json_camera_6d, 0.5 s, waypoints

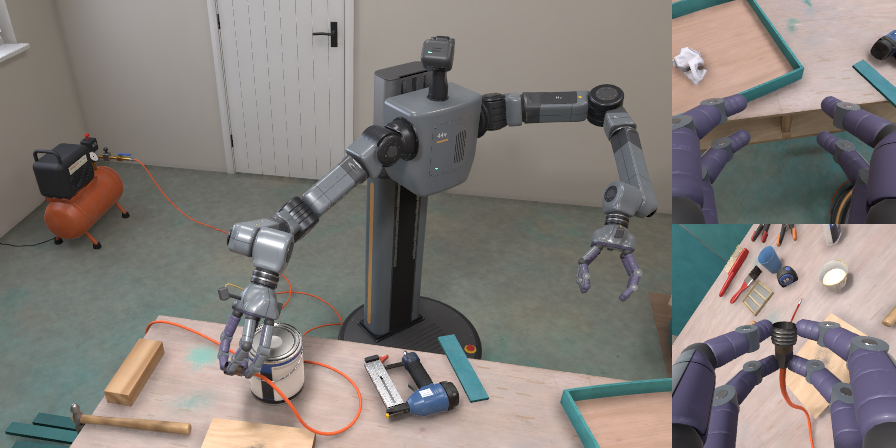R -208 303 1306, -28 95 -16, -52 -1 86, 21, tips 23 -19 175, 22 21 174, -22 11 175, -22 -14 175. L 721 176 1650, -26 94 -21, -93 -19 30, 78, tips 22 48 176, 22 -49 176, -22 -49 176, -22 49 176. Camera 2047, -1 -84 -54
{"right": {"position": [-0.208, 0.303, 1.306], "rotation": [-0.811, -0.319, -0.491, -0.516, -0.009, 0.857], "gripper": 0.021, "thumb": [0.023, -0.019, 0.175], "index": [0.022, 0.021, 0.174], "middle": [-0.022, 0.011, 0.175], "ring": [-0.022, -0.014, 0.175]}, "left": {"position": [0.721, 0.176, 1.650], "rotation": [-0.246, -0.280, -0.928, -0.933, -0.190, 0.305], "gripper": 0.078, "thumb": [0.022, 0.048, 0.176], "index": [0.022, -0.049, 0.176], "middle": [-0.022, -0.049, 0.176], "ring": [-0.022, 0.049, 0.176]}}

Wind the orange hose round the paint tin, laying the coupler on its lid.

{"right": {"position": [-0.307, 0.291, 1.381], "rotation": [-0.798, -0.359, -0.484, -0.481, -0.105, 0.870], "gripper": 0.007, "thumb": [0.023, 0.017, 0.155], "index": [0.022, -0.029, 0.144], "middle": [-0.022, -0.036, 0.140], "ring": [-0.022, 0.037, 0.140]}, "left": {"position": [0.722, 0.177, 1.650], "rotation": [-0.246, -0.280, -0.928, -0.933, -0.190, 0.305], "gripper": 0.078, "thumb": [0.022, 0.048, 0.176], "index": [0.022, -0.050, 0.176], "middle": [-0.022, -0.049, 0.176], "ring": [-0.022, 0.049, 0.176]}}
